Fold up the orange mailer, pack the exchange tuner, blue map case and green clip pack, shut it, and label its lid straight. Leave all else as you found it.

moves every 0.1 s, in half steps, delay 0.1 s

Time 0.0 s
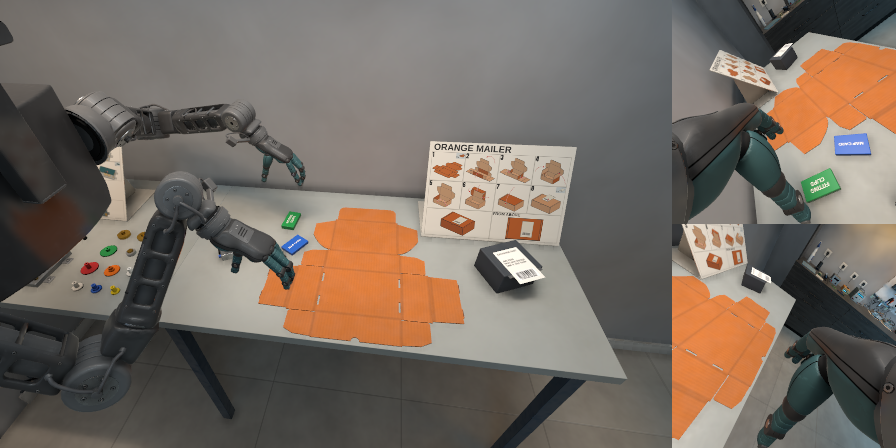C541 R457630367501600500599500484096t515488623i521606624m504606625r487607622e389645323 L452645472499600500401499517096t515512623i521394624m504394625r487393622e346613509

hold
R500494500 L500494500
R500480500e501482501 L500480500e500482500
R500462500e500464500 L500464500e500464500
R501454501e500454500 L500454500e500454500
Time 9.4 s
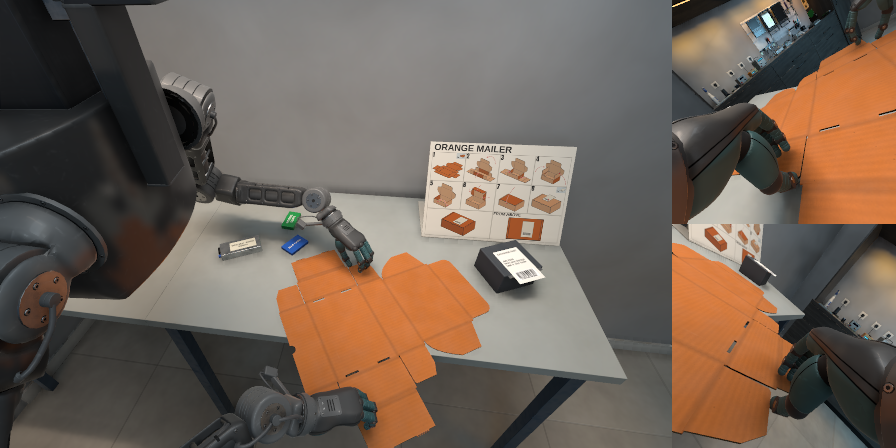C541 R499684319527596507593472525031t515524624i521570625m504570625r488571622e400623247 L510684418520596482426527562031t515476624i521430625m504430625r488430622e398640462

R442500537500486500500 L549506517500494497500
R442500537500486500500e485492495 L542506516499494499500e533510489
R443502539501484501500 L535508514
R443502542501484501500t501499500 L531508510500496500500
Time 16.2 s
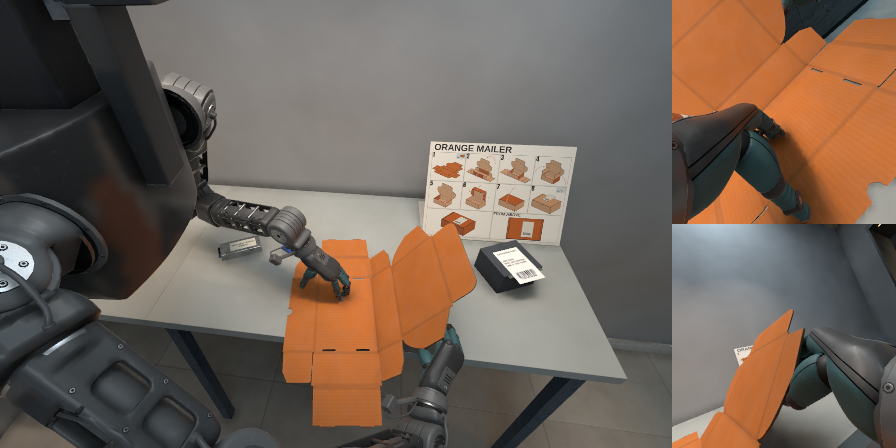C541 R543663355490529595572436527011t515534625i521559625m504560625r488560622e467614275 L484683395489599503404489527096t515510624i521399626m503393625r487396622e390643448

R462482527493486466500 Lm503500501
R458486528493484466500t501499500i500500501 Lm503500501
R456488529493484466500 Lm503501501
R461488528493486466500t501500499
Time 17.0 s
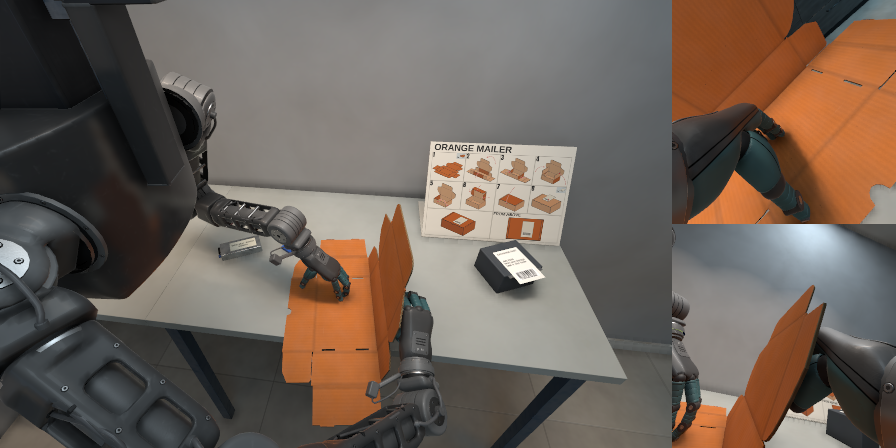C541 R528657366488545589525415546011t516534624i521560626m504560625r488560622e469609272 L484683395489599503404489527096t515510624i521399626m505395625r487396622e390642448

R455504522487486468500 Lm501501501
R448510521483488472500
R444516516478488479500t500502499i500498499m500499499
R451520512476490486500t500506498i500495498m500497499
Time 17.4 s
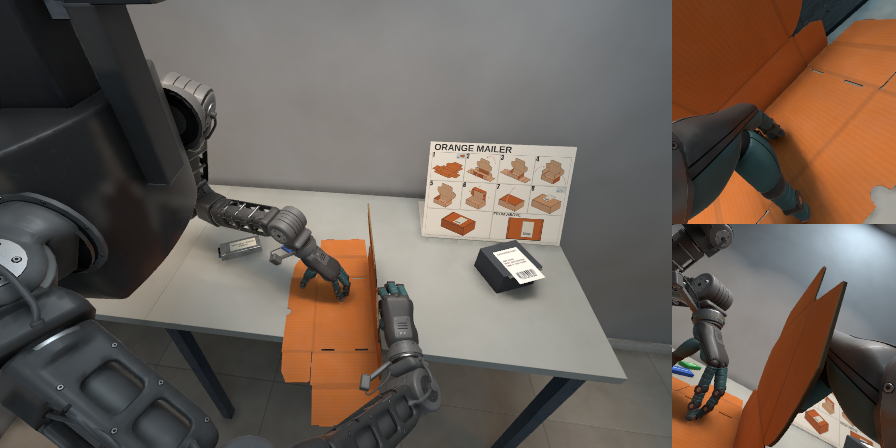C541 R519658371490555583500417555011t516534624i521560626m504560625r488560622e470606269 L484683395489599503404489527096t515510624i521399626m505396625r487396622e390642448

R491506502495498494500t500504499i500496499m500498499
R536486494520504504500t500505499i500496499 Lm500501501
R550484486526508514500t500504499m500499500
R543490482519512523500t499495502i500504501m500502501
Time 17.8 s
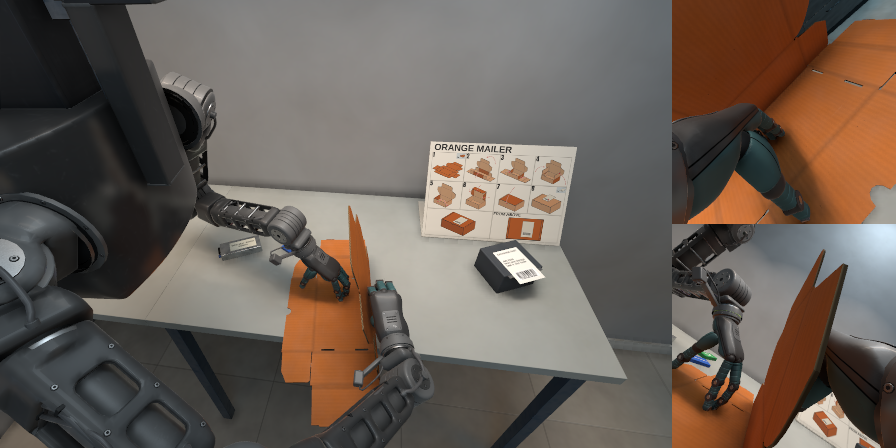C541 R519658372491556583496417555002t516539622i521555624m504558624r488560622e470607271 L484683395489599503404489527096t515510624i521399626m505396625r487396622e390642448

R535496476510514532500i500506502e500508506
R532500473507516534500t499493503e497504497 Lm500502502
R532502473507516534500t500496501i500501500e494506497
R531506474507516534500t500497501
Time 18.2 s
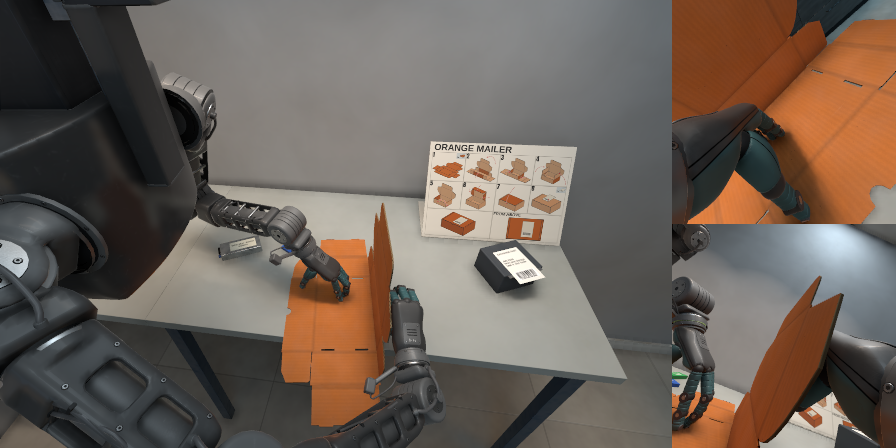C541 R526657367488546588520414548011t515534625i521560626m504559625r488560622e469609271 L484683395489599503404489527096t515510624i521399626m504396625r487396622e390643448

R534510474507516534500
R536512475507516534500t500499500
R539512475506516536500t501501500 Lm500502501
R538514476506516536500
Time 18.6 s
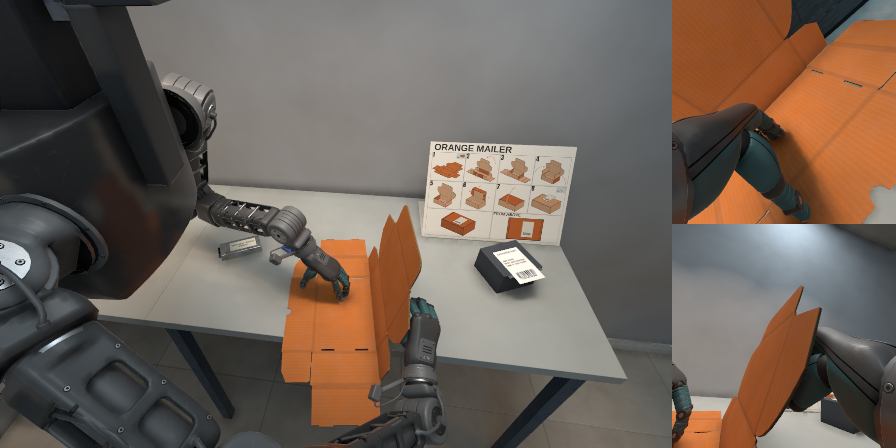C541 R533659362487539591542419541013t514531625i521559625m504559625r488560622e469611273 L484683395489599503404489527096t515510624i521399626m504396626r487396622e390643448

R535518476507518534500t501502500
R534522474507518534500
R531522474507516534500 Lm500501500
R529522476506514533500t500501499 L496508504
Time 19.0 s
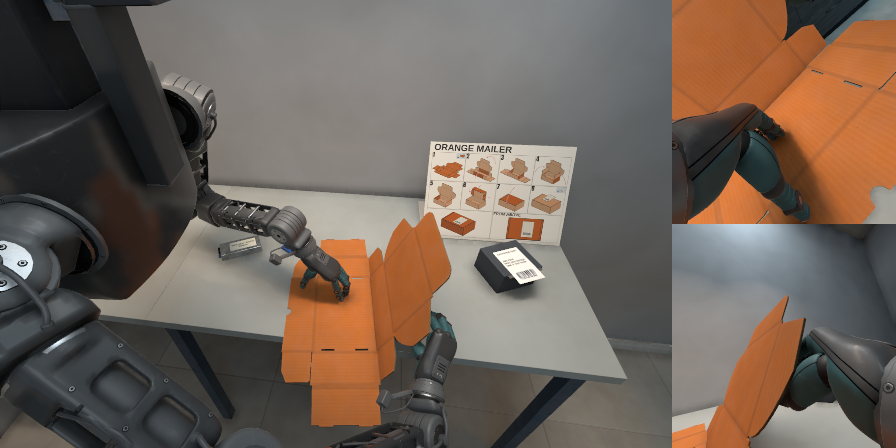C541 R542662357489530595569433529011t515533625i521559625m504559625r488560622e468614275 L484683395489599503405489528096t515510624i521399626m504396626r487396622e390643448

R519514485503510521500 L502486526501498504500
R507506496 L511462553500494503500
L525464580496490498500
R501500501 L536486595492488494500m500499500
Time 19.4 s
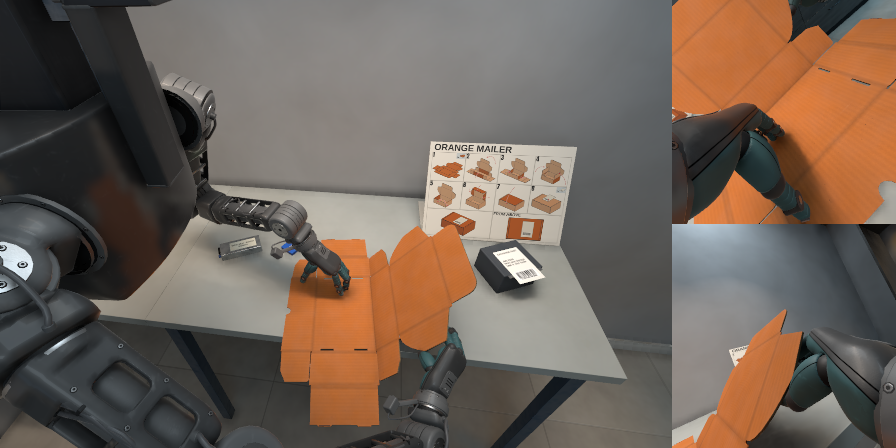C541 R545665354491526596578442523010t515534624i521559625m504559625r488560622e467615275 L485680400488599503404488526096t515510624i521399626m504397626r487396622e390642450

L540502602490486493500
L541506603490484493500
L541506603492484491500
L541506601492486491500
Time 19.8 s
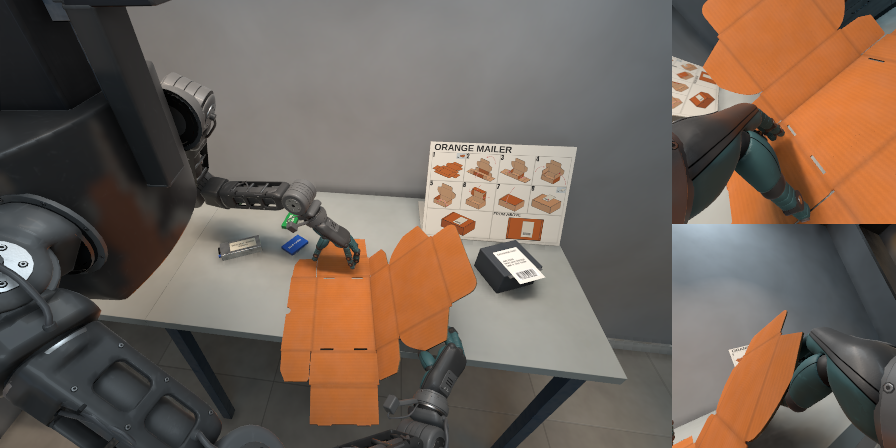C541 R545665354491527596578442523010t515534624i521559625m504559625r488560622e467615276 L495679423494600494401495515096t515510624i521399626m504396626r487396622e389638461

L533514586493488493500
L524524565495490494500
L513534534
Rt499500501 L505538512
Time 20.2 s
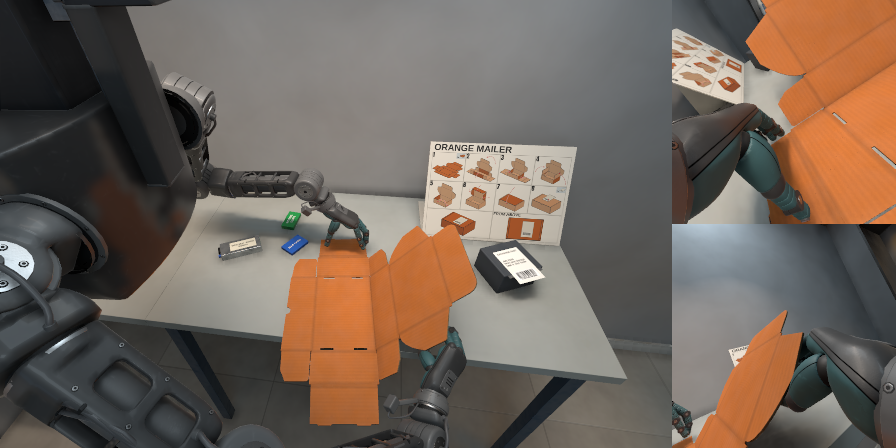C541 R545665354491527596578442523010t515534624i521559625m504559625r488560622e467615276 L501681438499599489400499508096t515510624i521399626m504396626r487396622e390637465

L501526501
L499512499
hold
Lm499498500
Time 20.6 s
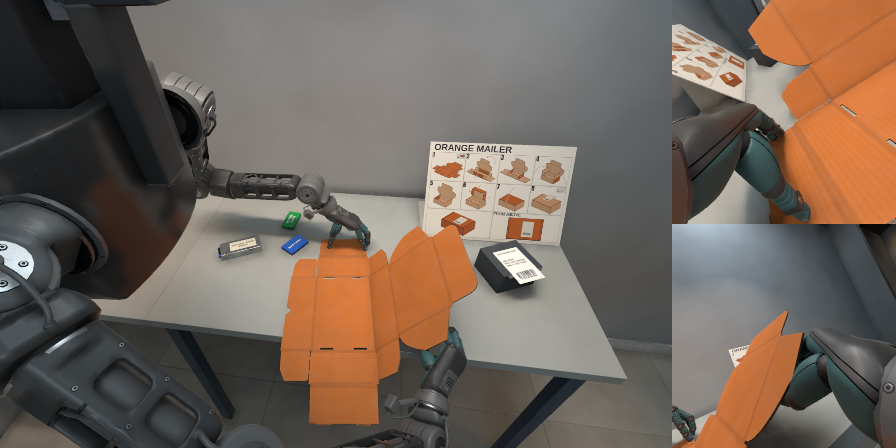C541 R545665354491527596578442523011t514534625i521559625m504559625r488560622e467615276 L502685439501599489400501507096t515510624i521399626m505397625r487396622e390637465

R499498501t501500499
R487492509498494489500 Lm498498500
R475482517495488474500
R467478523493486466500
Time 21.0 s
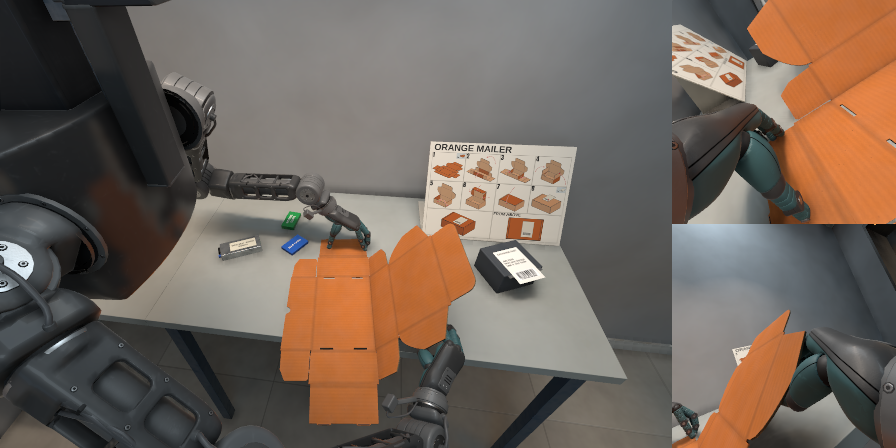C541 R543663356490529595572436527010t515534624i521559625m504559625r488560622e467614275 L502685439501599489400501508096t515510623i521399626m504397625r487396622e389637464

R465478524493486466500 Lt500499500m499498501
R462482524493484466500 Lm499497501
R461484525493484466500
R459486527493484466500e507484493
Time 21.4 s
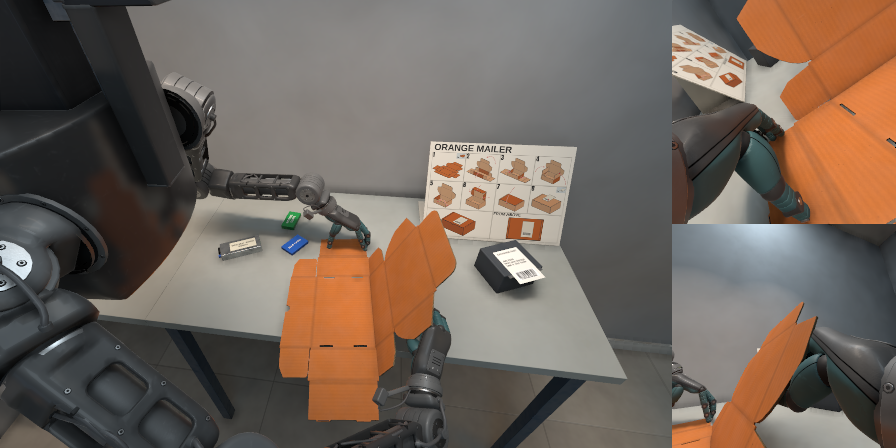C541 R535659361488537592550422538010t515534624i521559625m504559625r488560622e468612272 L502685439501599489400502508096t515510623i521399626m504397625r487396622e389637465

R461488525494484464500
R464490525494484464500t500500501 Lm498497501
R464494525493484466500 Lt500498500
R465496524491484464500 Lt501497500
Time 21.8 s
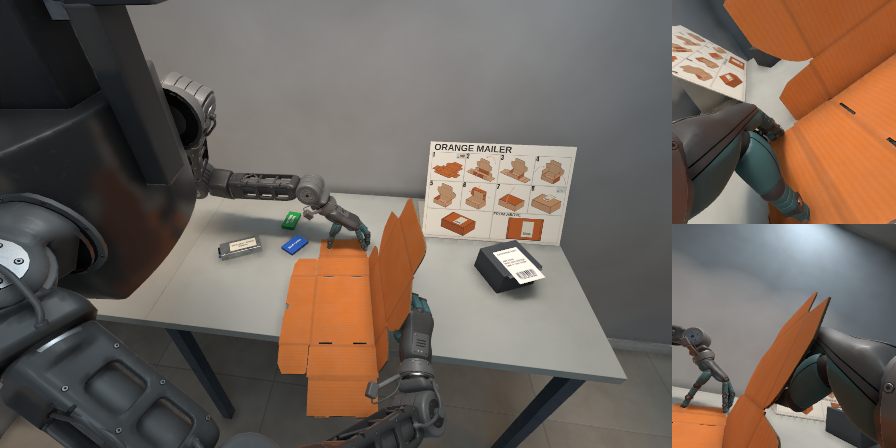C541 R528658366488544589527415545011t515534625i521559625m504559625r488560622e469610272 L502685439501599489400502508096t514510623i521398626m504397625r487396622e389636464

R467498523491484464500 Lt501496501m498496501
R467502523491486467500
R462506521488486470500 Lm499496500
R450514516478488479500t500500499 Lt501497501
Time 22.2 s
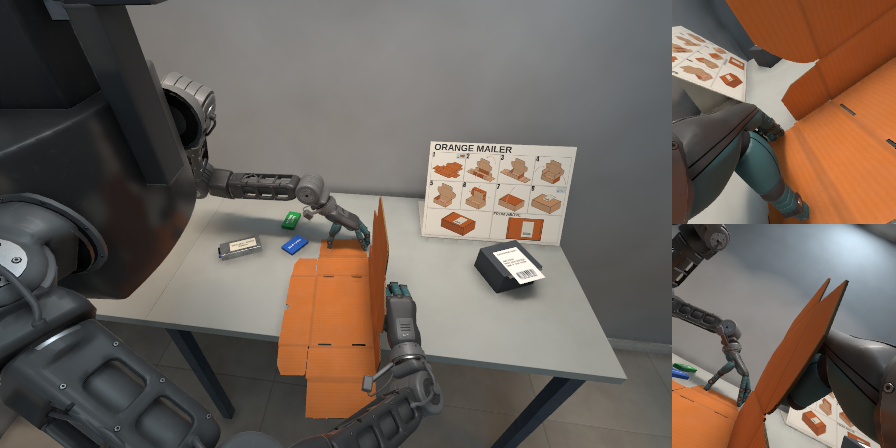C541 R521658371491552585500415552010t515534625i521559625m504559625r488560622e470607271 L502685439501599489400502508096t515509623i521398626m504397626r487396622e389636464

R440524512468492489500 Lt502497500
R442536508463496496500
R452544507462498497500 Lm498496500
R472546505462502497500 Lt503497501
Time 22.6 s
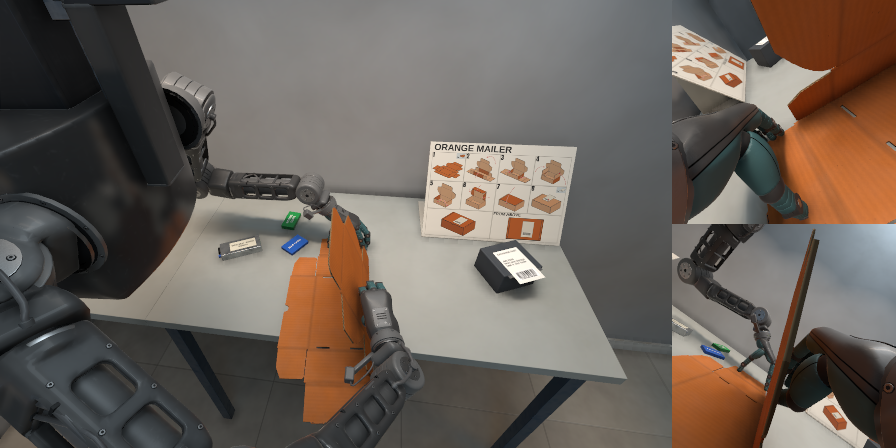C541 R509666373491573568491432573010t515534624i521560625m504559625r488560622e471600265 L502685439500599489400501508096t514508623i521398626m504396625r487396622e389636465

R488544505462506497500 L499510499500498503500m498497500
R494540505465508497500t498494502
R495532507469508496500t496490504 Lt503498501
R493524504473508495500t494488504 L494512497
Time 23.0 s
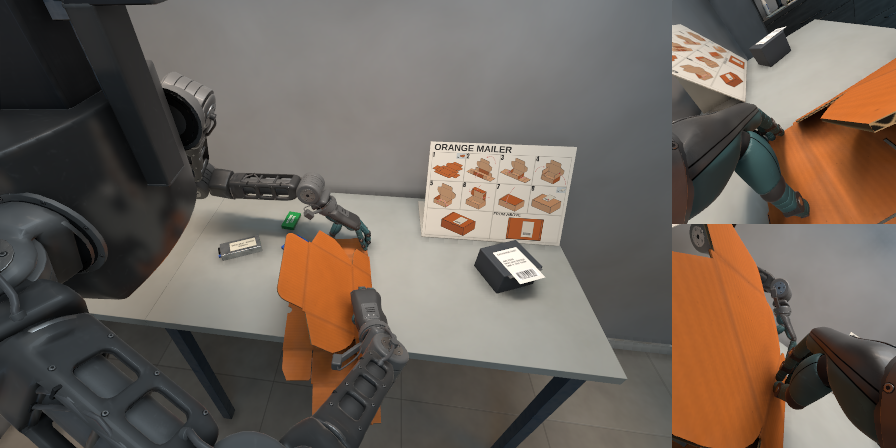C541 R506673373495588548493452587000t520544621i521560625m504559625r488560622e475592267 L503685439500599490400501507095t516507624i521398626m503395625r487396622e390637464

R487524507475506496500t493484505 Lm500498500
R483526508477506499500t491480506
R483528508480506499500t492477506 Lm501498500
R484530506487504498500t491475506 Lt502498500
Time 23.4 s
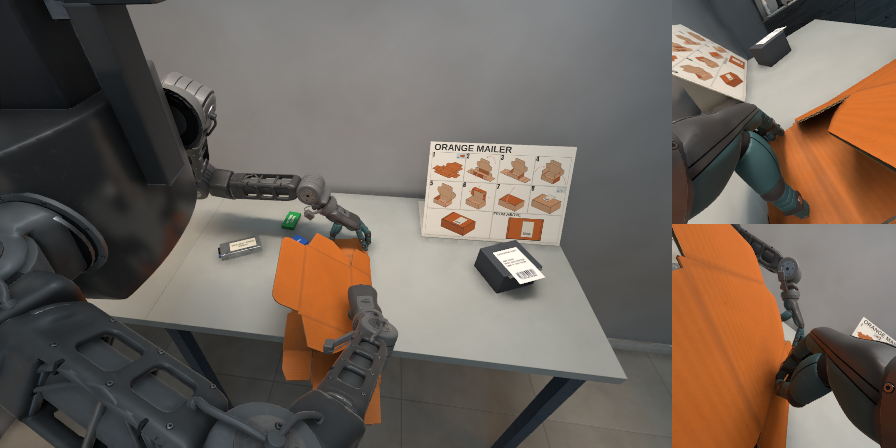C541 R505673373499594534497466594000t518545621i521559625m504559625r488560622e480582270 L503685439501599490400501507095t515508624i521398626m503396625r487396622e389636464

R487532504493500498500t491473505 Lm501497500
Rt491471505 Lm501497500
R489532502t490469505
R489532500t490468505i501502501 Lm501498500
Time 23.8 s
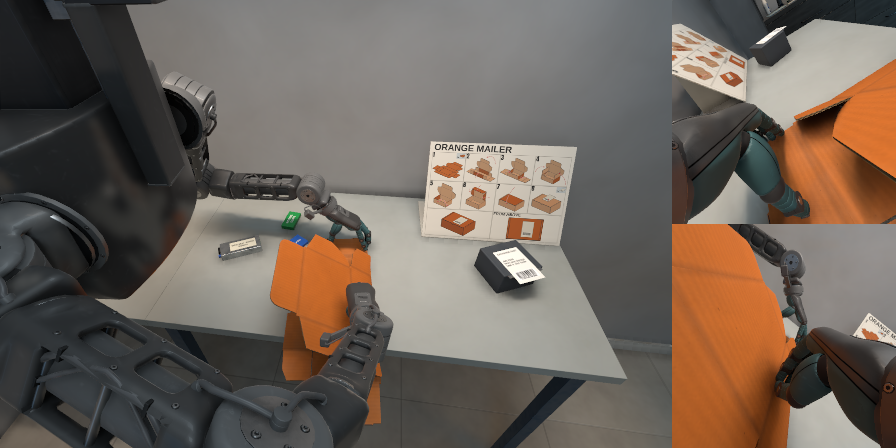C541 R505674374499595531497469595000t517543621i520558625m504559625r488560622e480581271 L503685440500599490400501507095t516507623i521398626m503396625r487396622e389637464

Rt490466505i501503501
R490534498t489465504
Rt489464504 Lm501498501
R492534497t490463504i501503502
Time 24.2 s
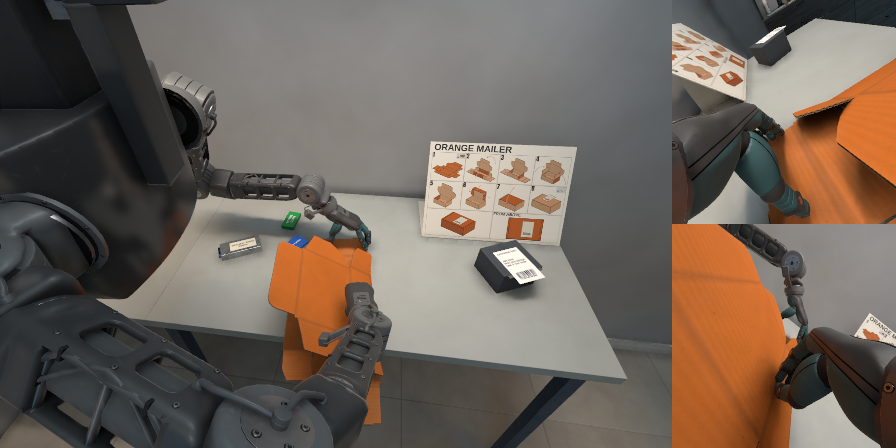C541 R504674374499595531497469595003t516541622i521558625m504559625r488560622e480581271 L503685440500599490400501507095t516507623i521398626m504395625r487396622e390637464

Rt490463504 Lm501499501
R493534495t490463503i501503501 Lt500499500
R495536494t490463502
Rt491462502
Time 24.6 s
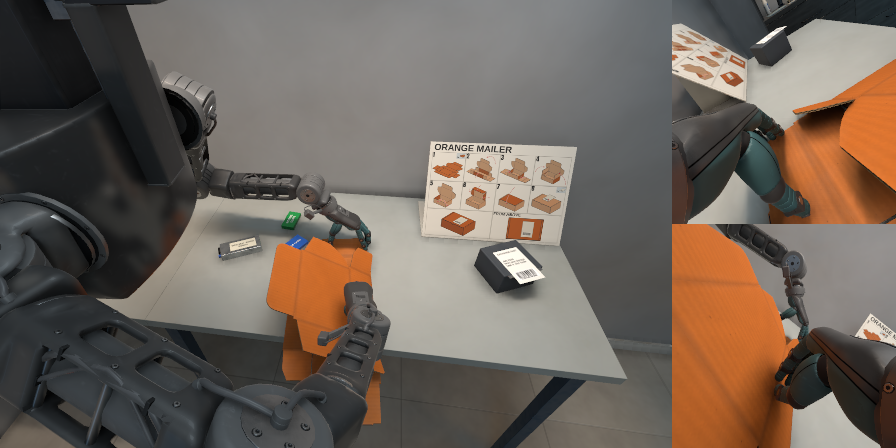C541 R503674375499595531497469595005t515540622i522560626m504559625r488560622e481581271 L503685440500599490400501507095t516507623i521398626m504395625r487396622e389637464

R496536493t491462503
Ri500503500 Lt499498500
R495534491
Ri499501500 Lm500500501
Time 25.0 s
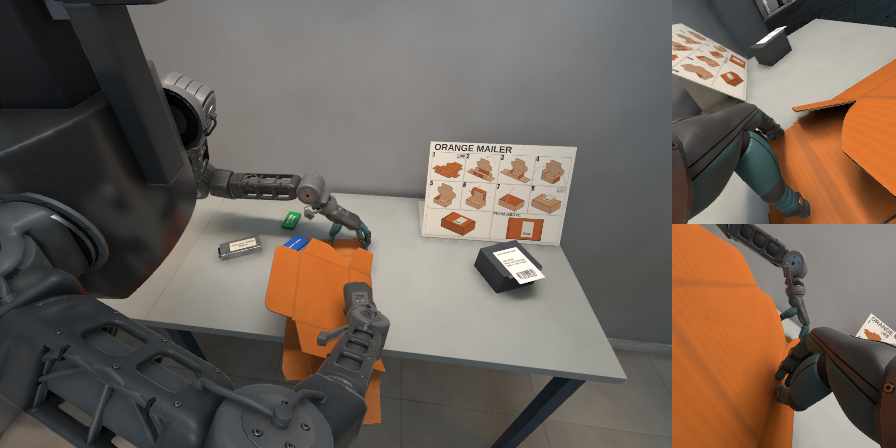C541 R503674375499595531496469595007t515539622i522562626m504559625r488560622e481581271 L503685440500599490400501507095t516507623i521398626m504395625r487396622e389637464

R498536491i499498500 Lt499498501
R498536491t493462503
R498536491
Rt493461502 Lt499498500
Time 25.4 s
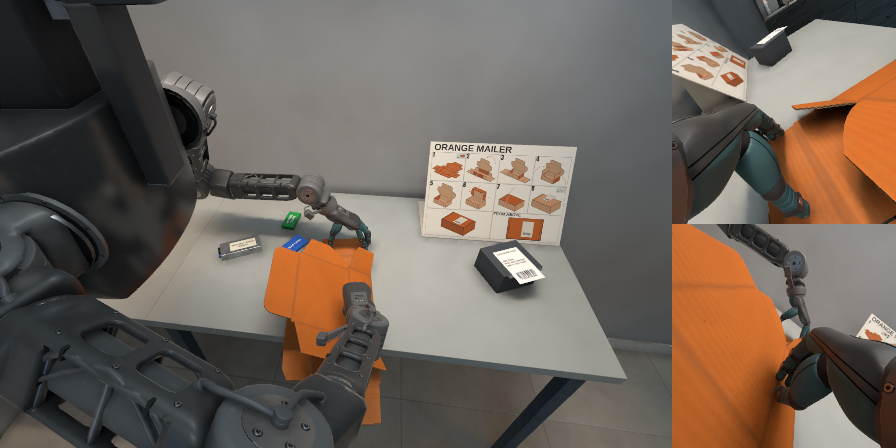C541 R503674375499595531496469595006t515539623i521560626m504559625r488560622e481581271 L503685440501599490400501507095t516508624i521398626m504396626r487396622e389637464

hold
Rt494462502 Lt498498500
Rt494463503
Rt494463503
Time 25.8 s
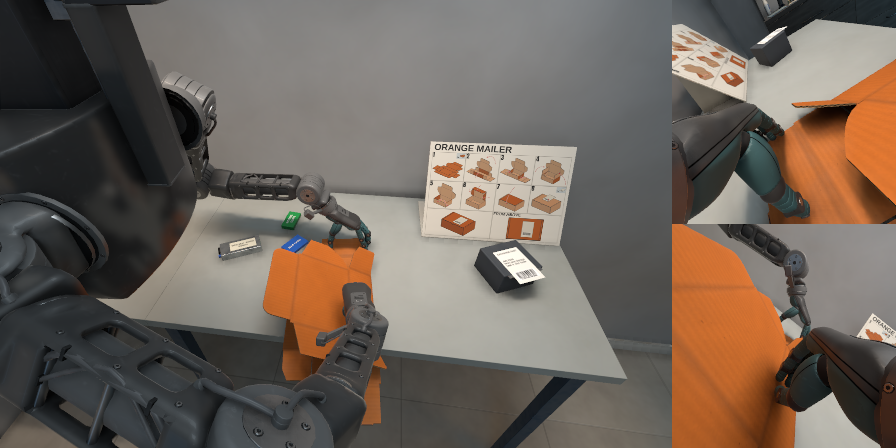C541 R503675375499595531496469595006t515538622i521560626m504559625r488560622e481582271 L503685440501599489400501507095t516508623i521398626m504396626r487396622e389637464

R500530492501500501500
R509520489513498502500t494462503
R522508485525494504500 Lm500501500
R526496481534492504500
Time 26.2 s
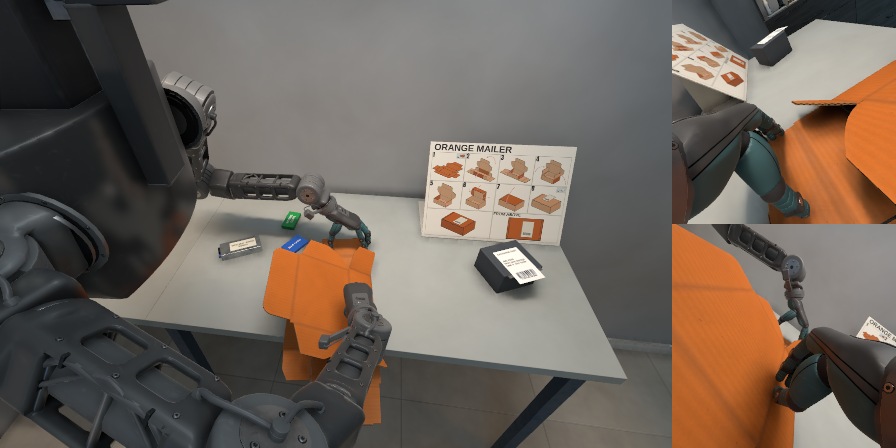C541 R504674375497592540494460592013t515532624i521560626m504560625r488560622e478587269 L503685440501599489400501506095t516507623i521398626m504395625r487396622e389637464

R526484481538492503500t494469501
R512468489541492503500t501489500 Lt498498500
R509462492539492504500t504502501e478538491
R520458492539496504500t505511501e484534501
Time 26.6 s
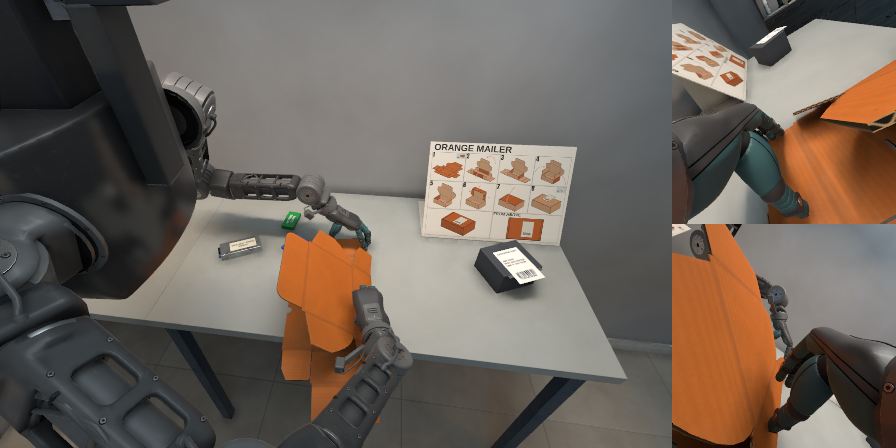C541 R508669373493580559491440580042t508503626i521560626m504560625r488560622e473596266 L502685439500599489400501507095t515507623i521398626m504395625r487396622e390637464

R537456493541500506500t506517501
R553462492541504506500t505518500 Lt499498501m501502501
R563470491539506507500t504518499
R557484485528510515500t502514498 Lt500498501m501503501
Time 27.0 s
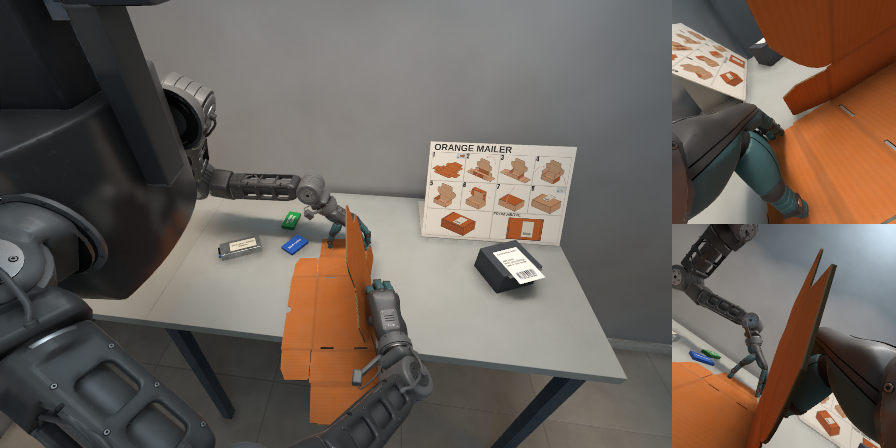C541 R518659372491557582494418557020t515525626i521560626m504559625r488560622e470606270 L503685439500599489400501507095t515507624i521398626m504395625r487396622e390637464

R546494479516514526500t500509498 Lt500498500
R539500475509516533500
R535502476507516534500
R522502482505510523500t500501500
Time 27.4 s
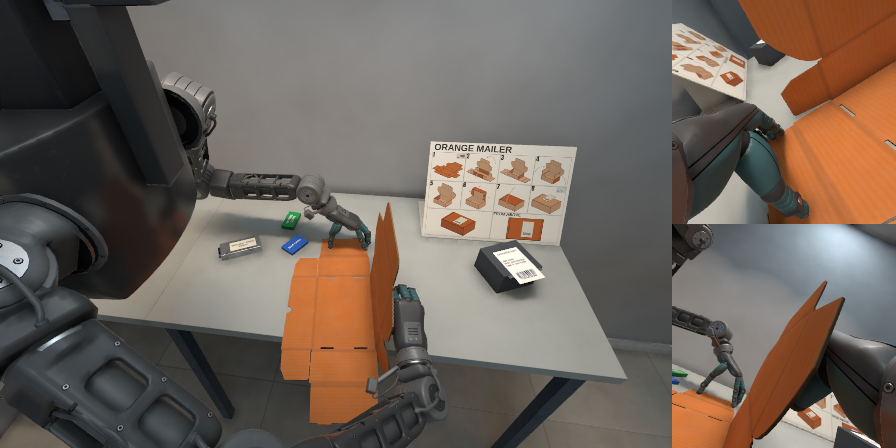C541 R527657368489547588517414548011t515534625i521560626m504559625r488560622e470609272 L503685439500599489400501507095t515507623i521398626m504395625r487396622e390637464

hold
Lm500503501
Lm500504501
hold
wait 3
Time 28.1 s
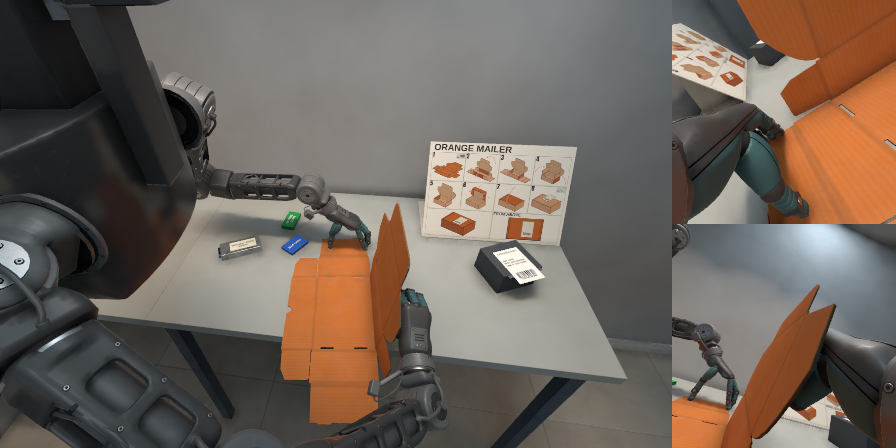C541 R528657367488546588521414547011t515534625i521560626m504559625r488560622e469609273 L503685439500599489400501507095t515507623i521398626m504395625r487396622e390637464

Lm500505501
L494510497t500496502i500500499m500503501r500501500
R503496468 L494492497t500490502i500510500m500501501r500511500
R507490425 L496466496500502503500t500492501m500501500
R513484393 L498454486500508500500t500490500i500508499m500499500r500511500
R514480389 L499462479501516499500t500501500i500497500m500501500r500499500
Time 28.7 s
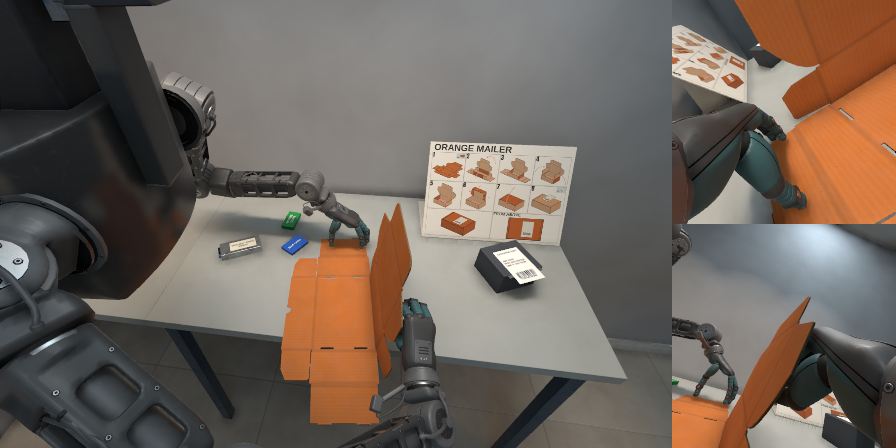C541 R529655353489546588521415547011t515534625i521560626m504559625r488560622e467607266 L502680438499599489400500509080t515498625i521409626m504396625r488407622e390636466

R511482391e487472460 L498480474503520500500t500483500i500507501m500509500r500500499
R507484393t500498500i500501500m500502500r500502500 L497490473501522501500t500498500i500503500m500507500r500503500
R489492406494508497500t500486500i500513500m500514500r500510499 L498494472500524500500t500501499i500500499m500511500
R460506428488518492500t500479500i500520500m500519500r500516500 L498496472501524499500t500506499i500499499m500505500
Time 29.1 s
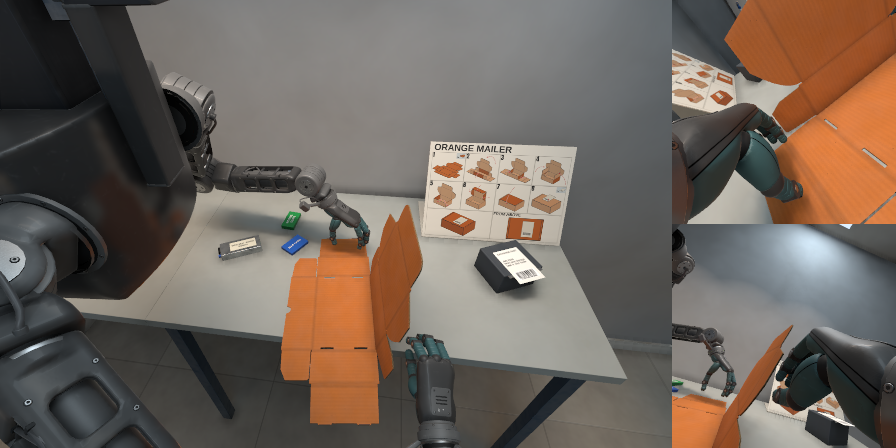C541 R530652332491547588522415548017t515531625i521563626m504563625r487563622e463602257 L501676433498600491403500525069t515492625i521411626m504404626r488410622e393634471

R432518459485526490500m500516500 L495496472501522499500i500501499m500505499
R418524488482528487500m500509500r500512500 L496496469500522500500i500499500m500501500
R416526507482530487500 L497494473501522501500t501482499i500509500m500506500
R416526512482530487500 L500496473503522500500t500498500i500502500m500501500
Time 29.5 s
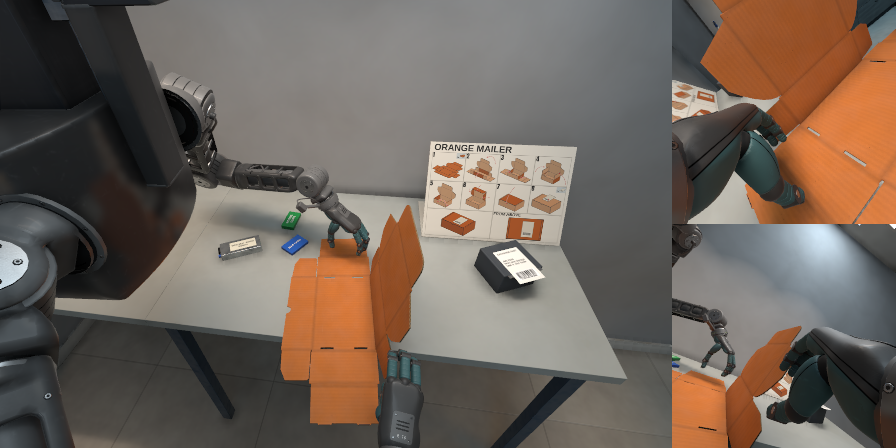C541 R517656327510557582524419553051t515514625i521580626m504579625r487578622e449598243 L500676427497600492408500539070t515494625i521410625m504409625r488411622e396633474

R415528511482530487500 L498496472501522499500t500503500i500500499m500502500
R415528511481528485500 L497496470500522500500i500496500
R439522508486520491500 L498496480500516500500
R474510505493508495500
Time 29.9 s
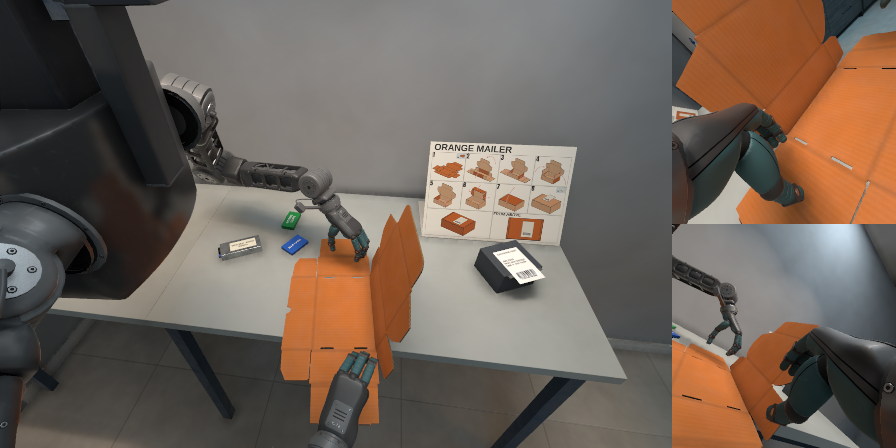C541 R500663329533565568529424558052t515513625i521580626m504580625r487581621e428596233 L500675421496600494415500553067t515494625i521412625m504412625r488411622e401632477

R499500501
hold
hold
B493500500
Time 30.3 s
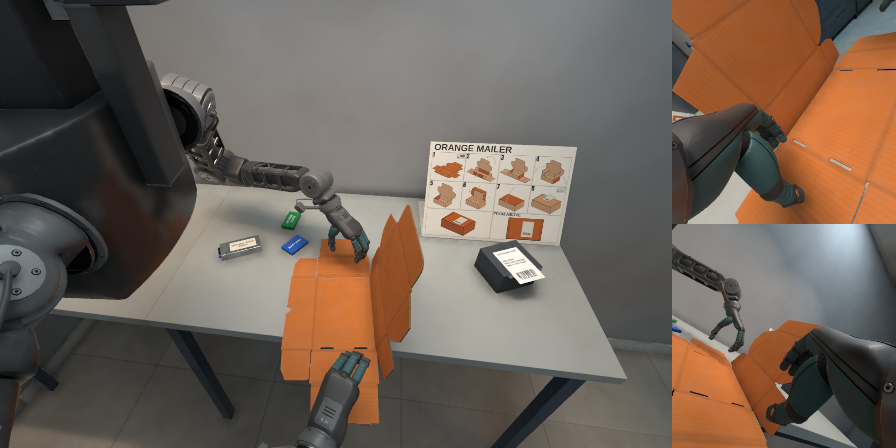C541 R500662329534566567529425559052t515513625i521580626m504580625r487581621e428596232 L500674421496600494416500554067t515494625i521412626m504412625r488411622e401632477

B480501501
B464503503
B453504504
B449504504
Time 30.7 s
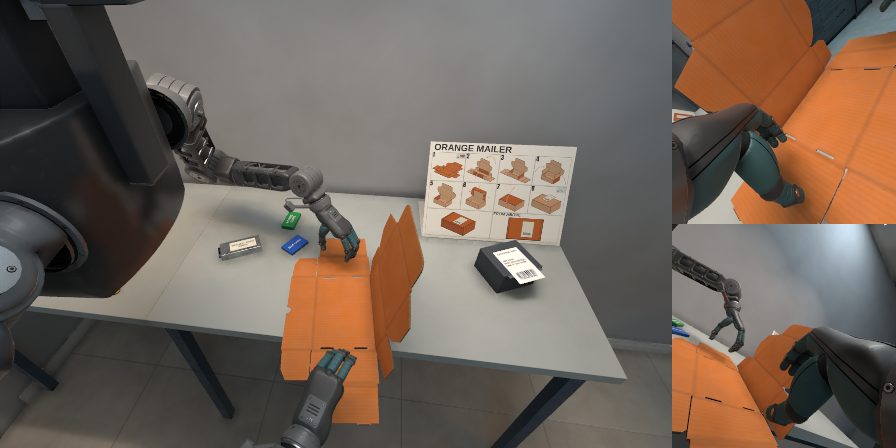C541 R490662331533566568529425559052t515513625i521580626m504580625r487581621e421596234 L490674423496600494415500553067t515494625i521412626m504412625r488411622e394632478

B455504503
B468503502
B485502501
hold
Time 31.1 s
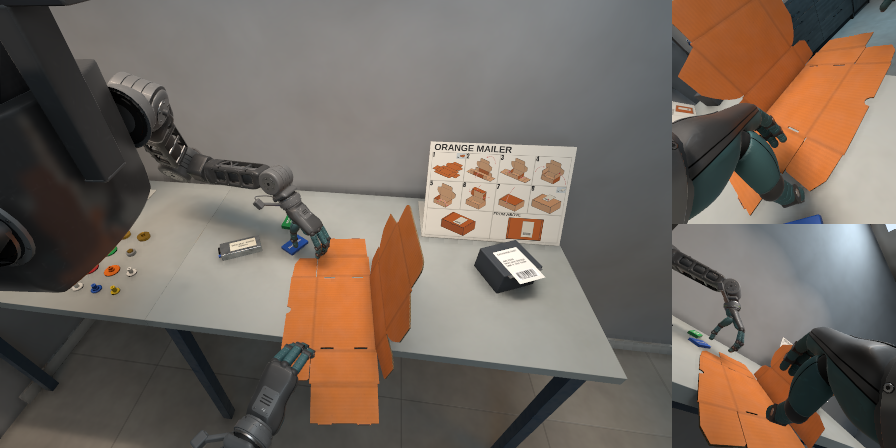C541 R472663334533566568528425559052t515513625i521580626m504580625r487581621e402596237 L471675427496600494415500553067t515494625i521412626m504412625r488411622e373632481

hold
hold
hold
hold
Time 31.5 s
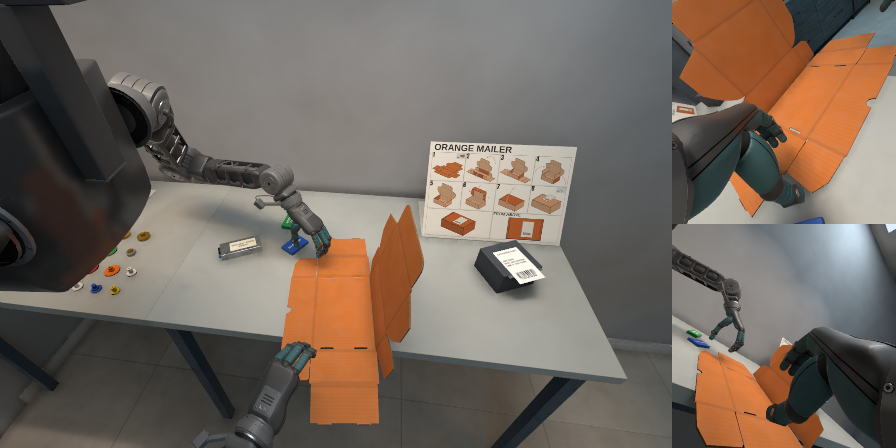C541 R474662334533566568528425559052t515513625i521580626m504580625r487581621e403596237 L473674426496600494415500553067t515494625i521412626m504412625r488411622e373632481

hold
hold
hold
R476526527504502499500 L532502467500512500500
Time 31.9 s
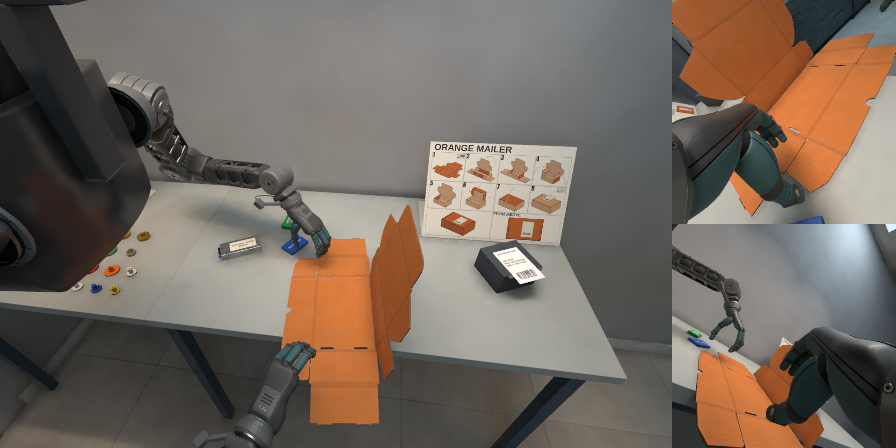C541 R474663334533566568528425559052t515513625i521580626m504580625r487581621e403596237 L472675426496600494415500553067t515494625i521412626m504412625r488411622e373632481

R455552555507506496500 L565506435500524500500
R445566567509508495500 L581504420500528500500
R445564567510506493500 L578504420500528500500
R442564567510506496500 L577506418500528500500e608520446
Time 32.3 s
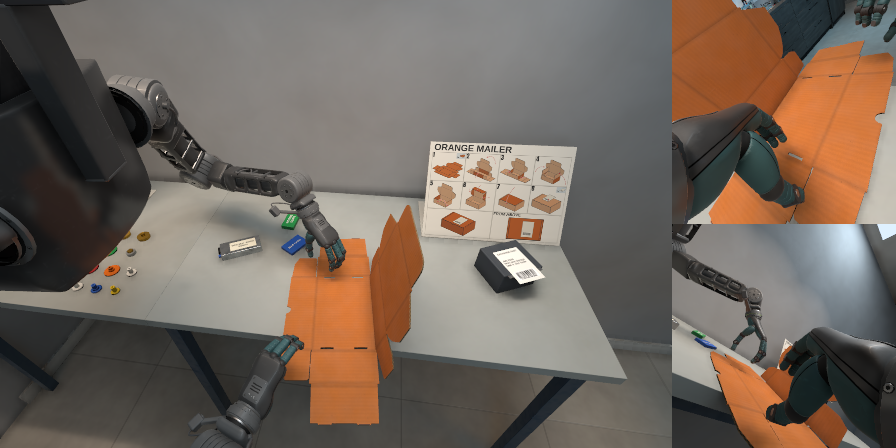C541 R464674347538560570528420553052t515513625i521580626m504580625r487581621e401609243 L487676411495600495426500567067t515494625i521412626m504412625r488411622e395638475

R448562565510506496500 L575510422500528500500e600514440
R474548557507506496500 L563526436499522499500
R502534547506504497500 L544544454499516499500
R530516532 L522548477500508500500
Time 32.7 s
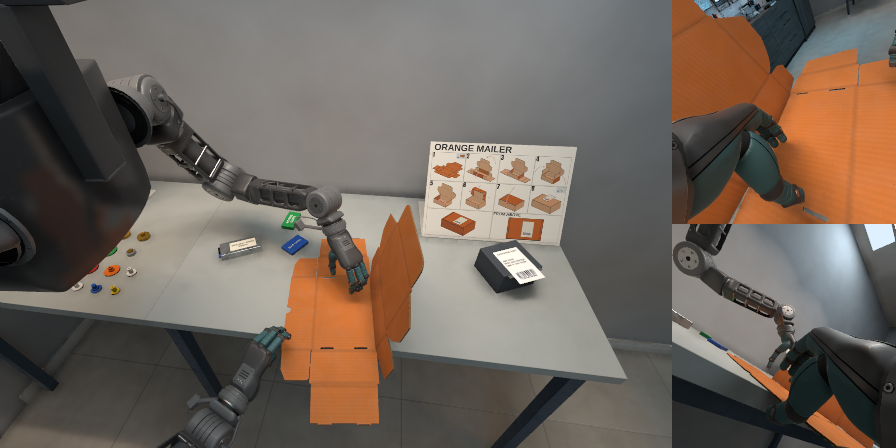C541 R458684359542555572528416547052t515513625i521580626m504580625r487581621e399622253 L500681397494600496438500579067t515494625i521412626m504412625r488411622e412640463

R545502519499502501500 L507538493
R539478510493504504500 L500520500
R525458507484506509500
R517448509477508513500t500501500
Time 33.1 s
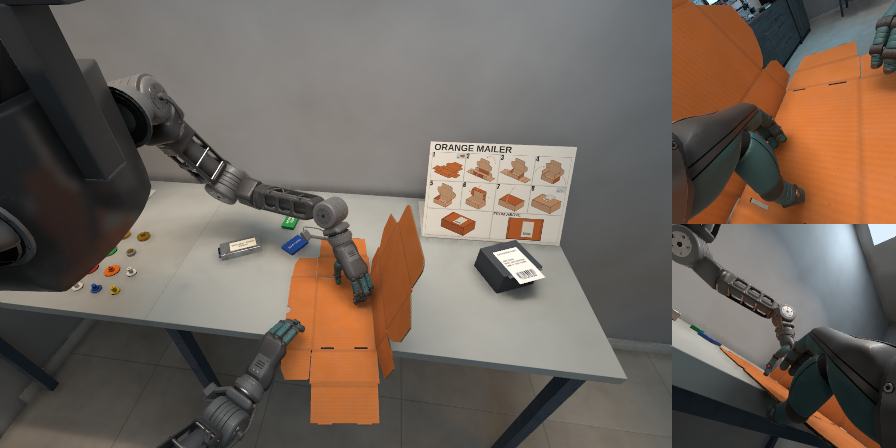C541 R466681362542560568532420550054t515511625i521580626m504580625r487581621e401622253 L501685396495600495439500580066t515494625i521412626m504413624r488411622e413640462

R521446516472508517500 Lm499497501
R525452521472508517500t500505500
R527456524475508517500
R534462525475508517500t499508500 Lm501496502
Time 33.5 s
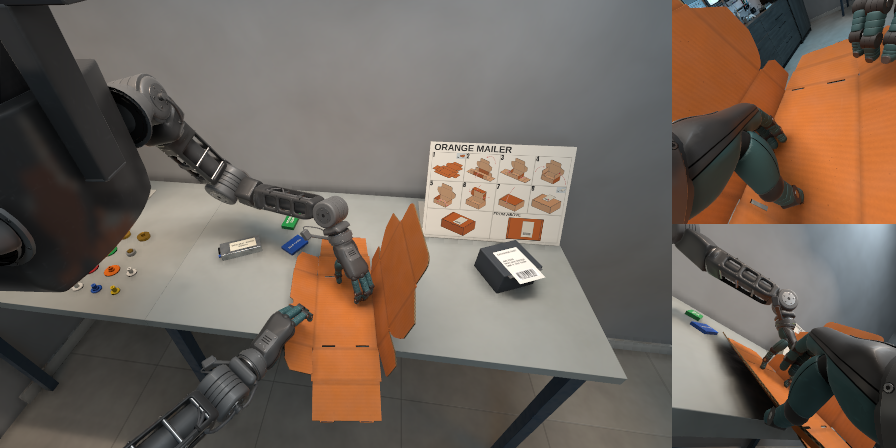C541 R471673365537577553544436562057t515508624i521580626m504580625r487581621e392626254 L502684396495600496439501579067t514495624i521412626m503414624r488411622e413640462

R546470526472508520500t499509500
R557478523472510520500t499510500 Lm501495502
R563486524472512520500t499505500i500498500m500499500r500499500e522556600 Lm501496501
R547496522475516520500t500507500i500497500m500498500r500493500e526544593 Lt501502500
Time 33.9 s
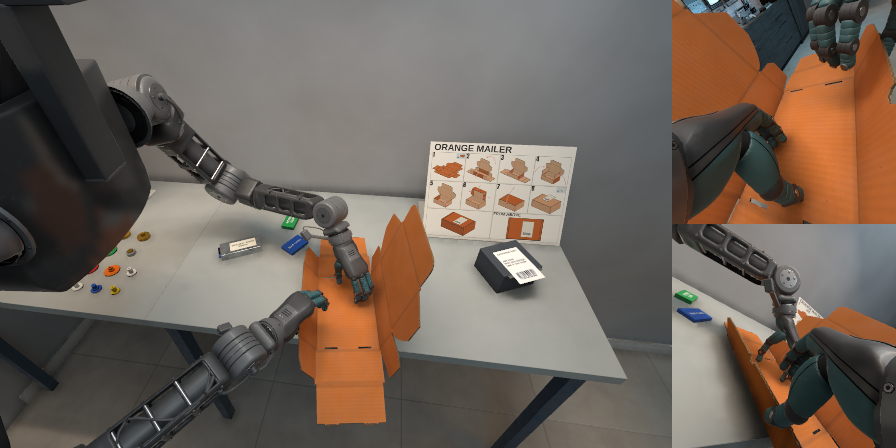C541 R481669368527590534557456570056t515509625i521580626m504580625r487581621e389640273 L502685396495600495439501579066t515493625i521412626m503411625r488411622e413640462

R527504521479522522500t501520498i500489499m500495499
R514508515484526521500t502536493i500482497m500491498r500495500 Lm501499501
R508510512486530521500t503543487i500479494m500489497 L493512501t501502500m501500501
R505510512486530521500t502530490i500488496m500493498 Lt501503500m501501501
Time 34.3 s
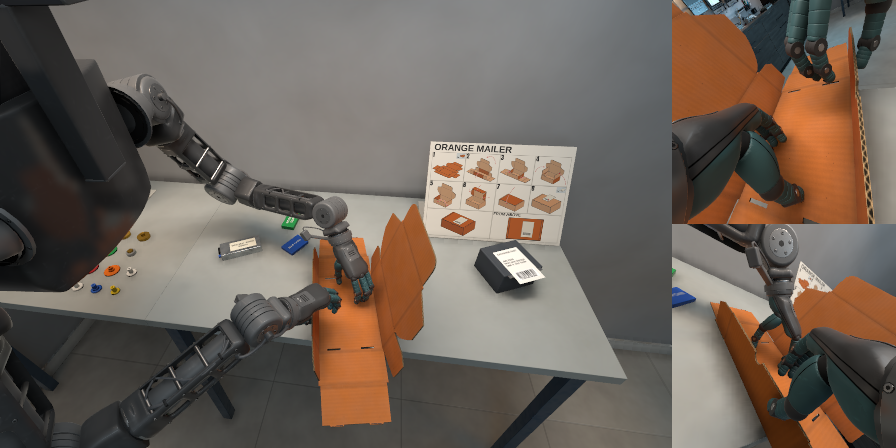C541 R484671370516597519574475562018t518534621i521561623m504571623r487574622e390646289 L502685396496600495439501579068t515493625i521412626m503409625r488411622e413640462

R504512513486530521500t497483504i500514503m500504502r500501500e512512557
R504512513486528521500t496472506i500519504e528504542 Lm502502501
R502516511486530521500t496475505i500514503m500503502r500499500e537500531
R502516509486530521500t498499501i500497501m500496501r500495500e540496526 Lt499501499
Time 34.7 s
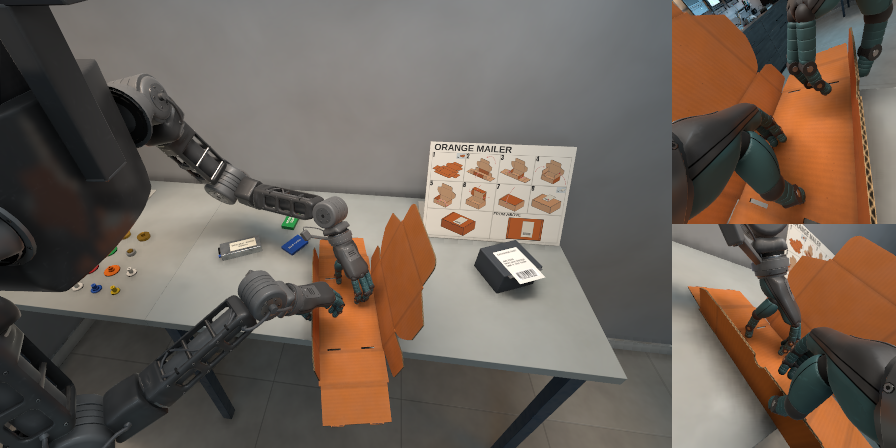C541 R484673372504600508588493547045t516515625i521576625m504574625r487575622e395647298 L502685396496600495439501579069t516495625i521412626m504409625r488411622e413640462

R500516508489530521500t499506500i500495500m500495500e542496524 Lm501503501
R497518511492530521500t500506500i500494500m500495500r500495500e537494523
R492520515495532521500t501506499m500499499r500494500e533494521 Lt499499501m501503501
R491522517496532520500t501516497i500493498m500497499e530494521 Lt500499501m501504501
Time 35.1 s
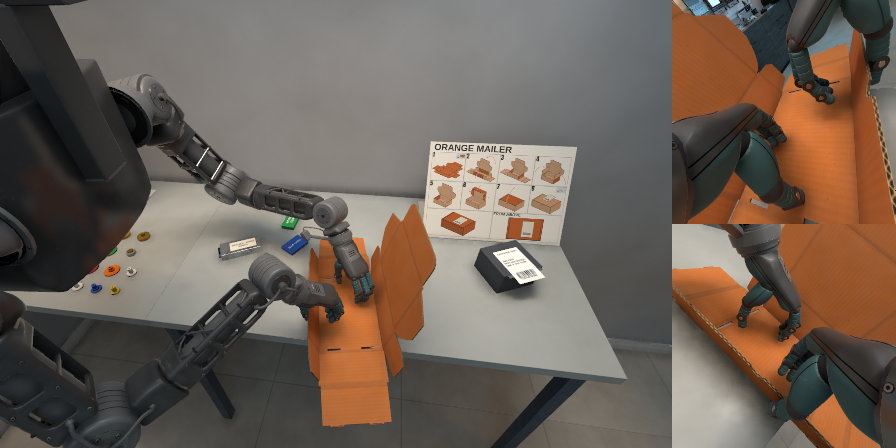C541 R483677374489599503596510526035t515518625i521569626m504568625r487568622e402646302 L502685396496600495439502579070t515496624i521412626m504410626r488411622e412640462

R490524515499532520500t503529492i500486496m500494498e528494518
R491522511499528517500t503529491i500485495m500493498e521496514
R491518505500522511500t504529488i499485495m500492497r500499500e515496508 Lt500499500m501504500
R493514504500514506500t503522489e511498500 Lm501505500
